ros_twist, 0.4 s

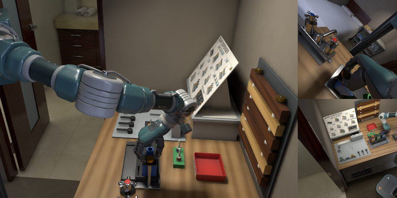R 454 -352 140, 0 1 -100, -97 25 0, 26, tips 15 27 124, 24 68 125, 7 68 125, -10 40 66, -21 39 60. Base. Camera 124 -987 750, 40 79 -47, 90 -44 2

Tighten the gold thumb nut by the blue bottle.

twist: {linear: {x: -0.001, y: 0.000, z: 0.002}, angular: {x: -0.01, y: -0.01, z: 0.28}}
gripper: {position: 0.022}
thumb: {thumb_x: 0.000, thumb_y: -0.002, thumb_z: -0.001}
index: {index_x: 0.000, index_y: -0.011, index_z: 0.000}
middle: {middle_x: -0.001, middle_y: -0.007, middle_z: 0.000}
ring: {ring_x: 0.000, ring_y: 0.000, ring_z: 0.000}
little: {little_x: 0.000, little_y: 0.000, little_z: 0.000}
cmd_vel: {linear: {x: 0.000, y: 0.000}, angular: {z: 0.000}}
